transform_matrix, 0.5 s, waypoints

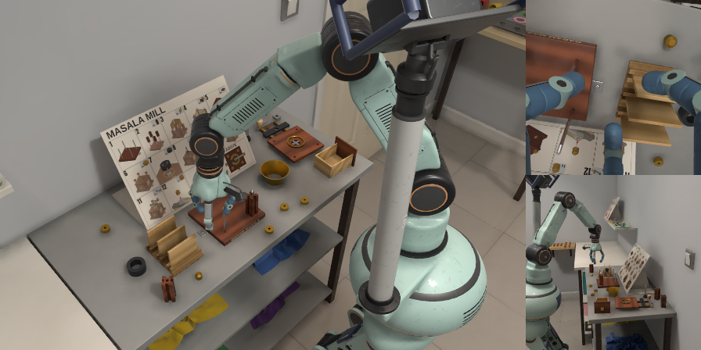R 346 323 150, 1 1 -100, 32 95 1, 56, tips 0 -36 146, 31 18 147, -31 18 147. Base. Camera -310 814 1049, 51 -52 -68, -70 -71 2
matrix: -0.947 0.320 0.007 0.346 0.320 0.947 0.008 0.323 -0.004 0.010 -1.000 0.150; gripper: 0.056; thumb: 0.000 -0.036 0.146; index: 0.031 0.018 0.147; middle: -0.031 0.018 0.147
base: 0.000 0.000 0.000

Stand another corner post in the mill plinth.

matrix: -0.796 0.605 0.004 0.325 0.605 0.796 0.004 0.480 0.000 0.006 -1.000 0.133
